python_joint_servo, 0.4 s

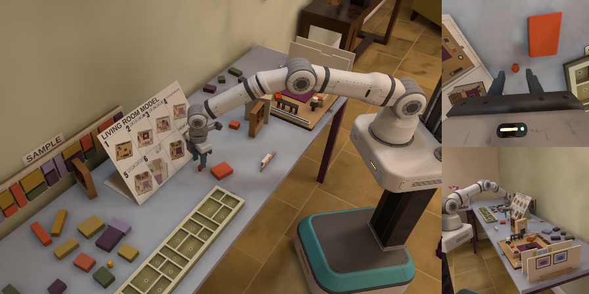R joints 7 71 50 0 59 -33, 780 -85 35, -1 0 -100, -45 89 0, 43. Torso joints 572. Base. Camera 887 983 1102, -13 -72 -68, -99 16 1
arm.servo_j([0.117, 1.238, 0.880, -0.001, 1.030, -0.582])
arm.gripper.move(0.043)
torso.move(0.572)
base.move(0.000, 0.000, 0.000)

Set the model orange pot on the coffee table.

arm.servo_j([0.117, 1.287, 0.856, -0.001, 1.005, -0.582])
